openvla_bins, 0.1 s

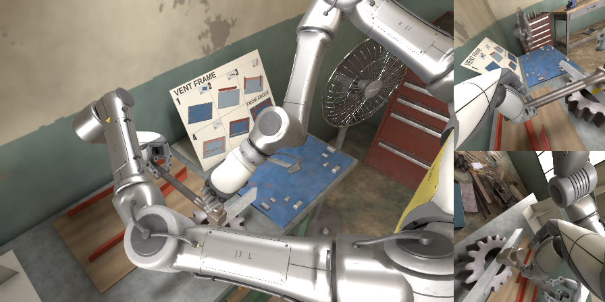R -22 115 776, -32 47 82, -66 51 -55, 26, tips 14 21 134, 16 80 136, 7 47 80, -11 43 71. L -178 55 906, 19 83 53, -66 51 -56, 6, tips 16 -35 134, 17 -65 135, 7 -48 67, -11 -47 60. Base. Camera 834, 0 -73 -68

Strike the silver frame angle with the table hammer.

128 133 133 128 128 128 50 128 130 128 128 126 128 128 128 128 128 128 128 128 128 128 128 128 128 0 128 128 128 128 128 128 128 128 128 128 128 128 128 128 128
